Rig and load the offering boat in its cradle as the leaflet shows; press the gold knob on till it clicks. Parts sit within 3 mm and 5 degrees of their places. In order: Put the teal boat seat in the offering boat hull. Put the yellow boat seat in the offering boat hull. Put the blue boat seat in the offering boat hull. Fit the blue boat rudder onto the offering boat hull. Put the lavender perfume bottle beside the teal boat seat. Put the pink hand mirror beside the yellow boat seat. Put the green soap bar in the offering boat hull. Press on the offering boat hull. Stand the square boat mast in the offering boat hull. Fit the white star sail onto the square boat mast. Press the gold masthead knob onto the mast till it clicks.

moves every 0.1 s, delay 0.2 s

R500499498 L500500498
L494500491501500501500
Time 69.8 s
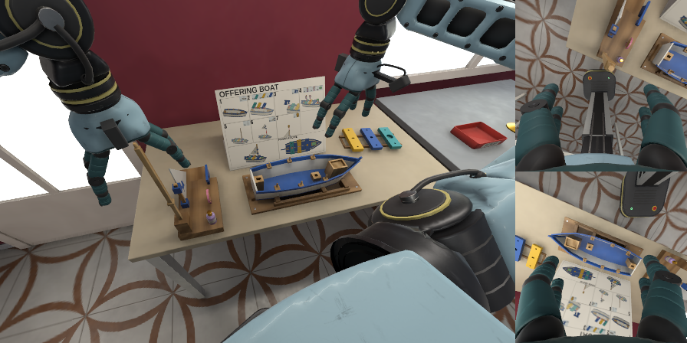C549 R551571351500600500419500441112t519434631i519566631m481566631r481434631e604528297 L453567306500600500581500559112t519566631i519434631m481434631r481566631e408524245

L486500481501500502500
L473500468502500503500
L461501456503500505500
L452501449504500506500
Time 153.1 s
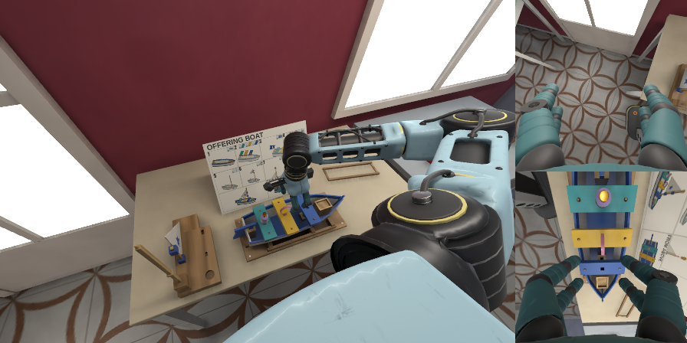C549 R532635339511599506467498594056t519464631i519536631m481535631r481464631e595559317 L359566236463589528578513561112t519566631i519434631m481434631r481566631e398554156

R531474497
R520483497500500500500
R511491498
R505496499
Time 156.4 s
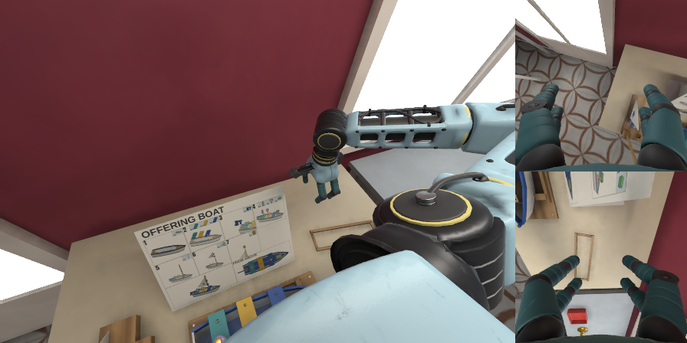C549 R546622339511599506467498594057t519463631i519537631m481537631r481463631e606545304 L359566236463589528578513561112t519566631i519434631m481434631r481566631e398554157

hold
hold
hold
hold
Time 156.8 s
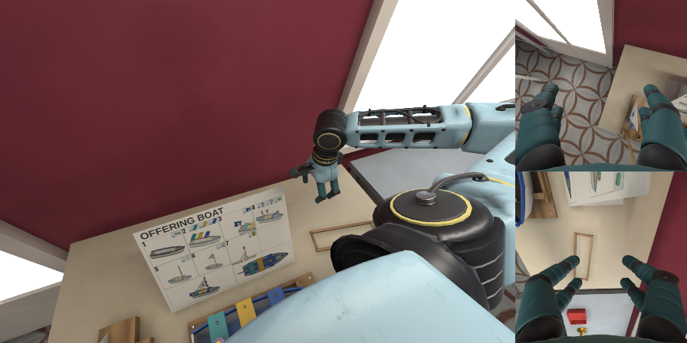C549 R545622338511599506467498594057t519463631i519537631m481537631r481463631e605544303 L359566236463589528578513561112t519566631i519434631m481434631r481566631e398554156

hold
hold
R493504509497491500500
R485508519495481501500
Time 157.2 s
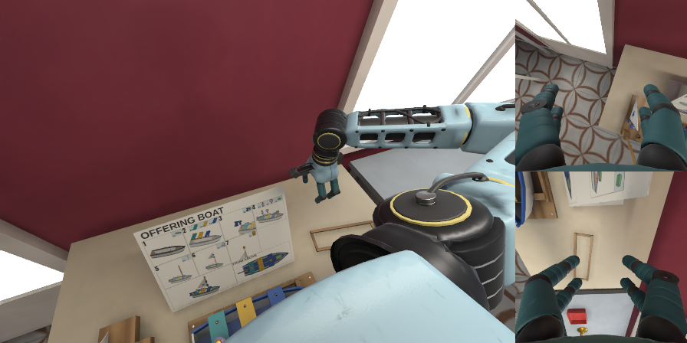C549 R545622338511599506467498594057t519463631i519537631m481537631r481463631e605545303 L359566236463589528578513561112t519566631i519434631m481434631r481566631e398554156

R474511530492470501500
R468514537491464502500
R462515539491460503500
R459516538492458504500
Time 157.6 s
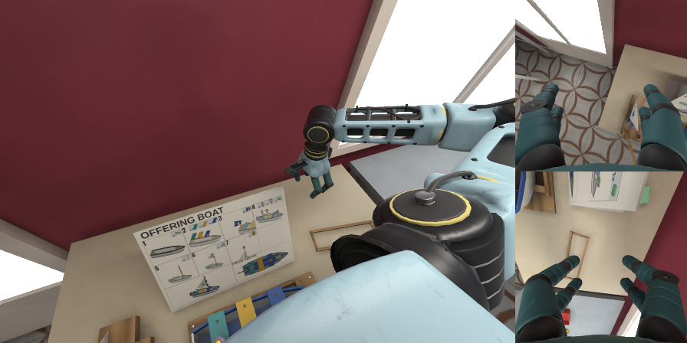C549 R540625345509600502447504585057t519463631i519537631m481537631r481463631e602549309 L359566236463589528578513561112t519566631i519434631m481434631r481566631e398554156

R457516536493458505500
R455518533494457505500
R453521529496457506500
R452526524497457506500
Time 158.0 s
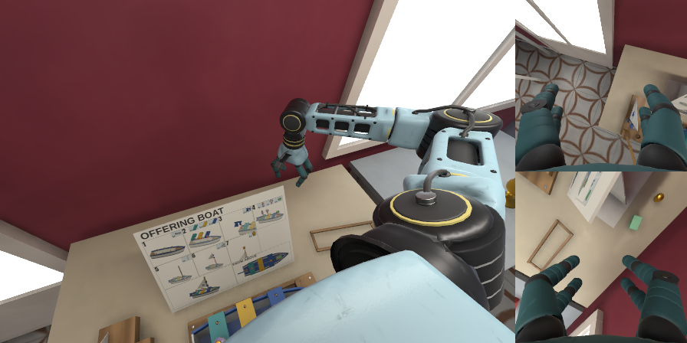C549 R527630357506600495415508552057t519463631i519537631m481537631r481463631e591561321 L359566236463589528578513561112t519566631i519434631m481434631r481566631e398554156

R454534519499457506500e454524518
R456541512500457506500
R461548504502457505500
R465554496503457505500
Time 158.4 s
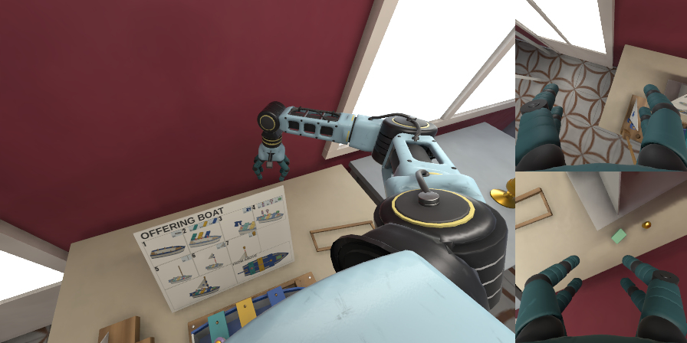C549 R512639365503600492400503506057t519463631i519537631m481537631r481463631e576571329 L359566235463589528578513561112t519566631i519434631m481434631r481566631e398554156

R471557488505458504500
R477558483506461504500
R484552483506468503500
R490543486505477502500
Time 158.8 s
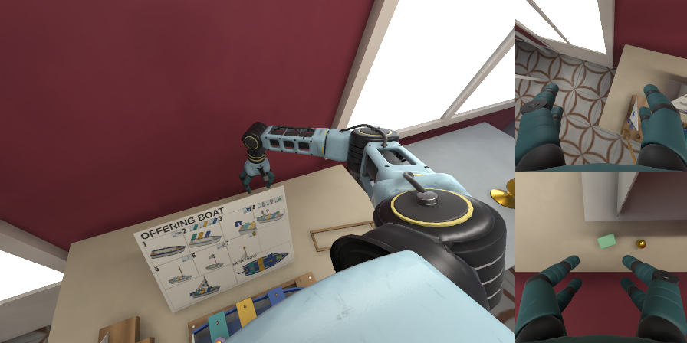C549 R500657364501600495409499460057t519463631i519537631m481537631r481463631e564578330 L359566235463589528578513561112t519566631i519434631m481434631r481566631e398554156

R496533491503487501500
R499523495
R501514498
R500507499
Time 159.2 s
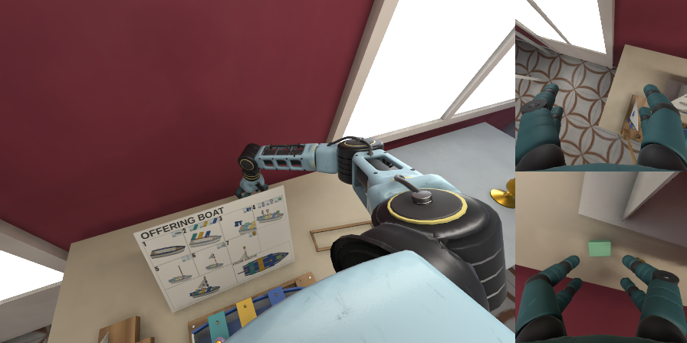C549 R497670360500600499421500438057t519463631i519537631m481537631r481463631e560584329 L359566235463589528578513561112t519566631i519434631m481434631r481566631e398554156

hold
hold
hold
hold
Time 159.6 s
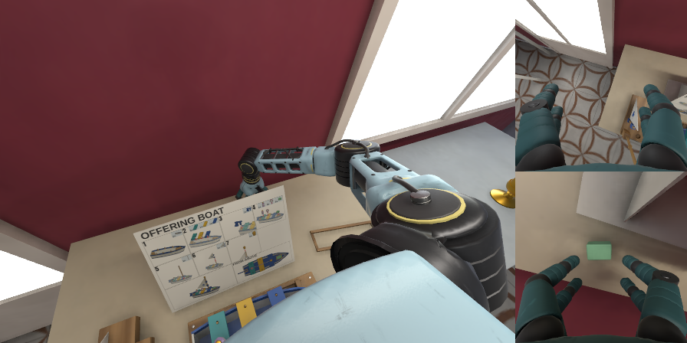C549 R496673360500600500422500438057t519463631i519537631m481537631r481463631e558586328 L359566235463589528578513561112t519566631i519434631m481434631r481566631e398554156

hold
R502508500500499500500
R502516501
R502523501
R502525500
R501521500
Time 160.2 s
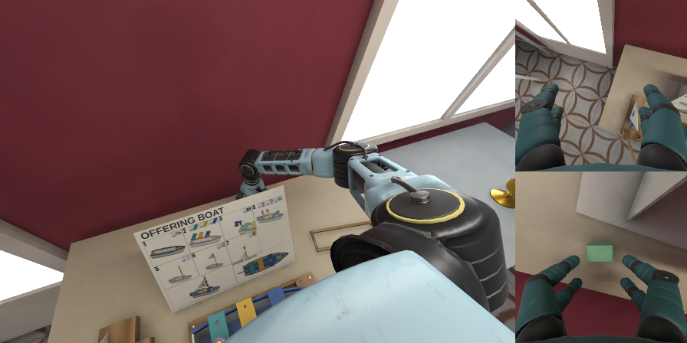C549 R497676360500600500422500437057t519463631i519537631m481537631r481463631e558587328 L359566235463589528578513561112t519566631i519434631m481434631r481566631e398554156

R501516499t500505500i500495500m500495500r500505500
hold
Rt500505500i500495500m500495500r500505500
R501501500t500505500i500495500m500495500r500505500
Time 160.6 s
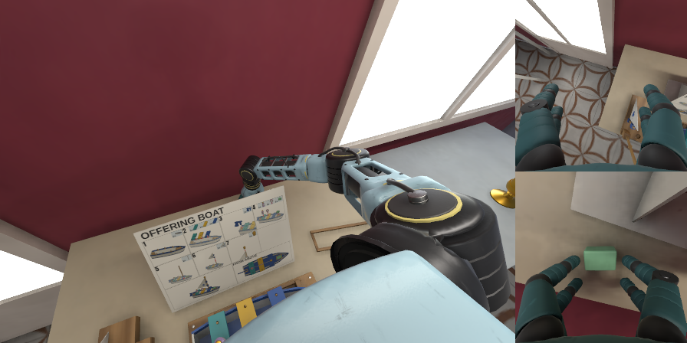C549 R497683360500600499422500437053t519465631i519535631m481535631r481465631e554590326 L359566235463589528578513561112t519566631i519434631m481434631r481566631e398554156

Rt500505500i500495500m500495500r500505500
Rt500505500i500495500m500495500r500505500
Rt500505500i500495500m500495500r500505500
Rt499500500i500500499m500495500r500505500
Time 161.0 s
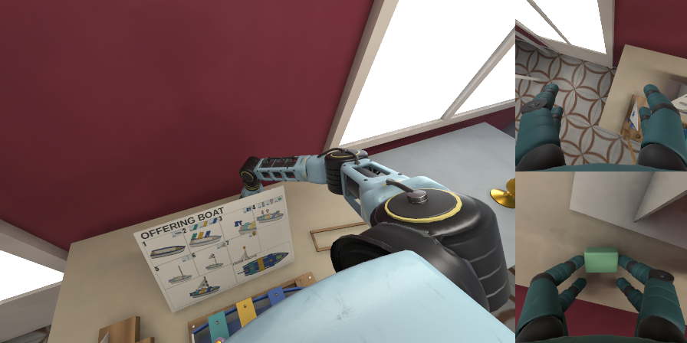C549 R497684361500600500422500437042t519471631i519530631m481530631r481470631e554590326 L359566235463589528578513561112t519566631i519434631m481434631r481566631e398554156

Rm500495500r500505500
Rt500499500m500495500r500506500
Rm500495500r500505500
Ri500500501m500495500r500505500
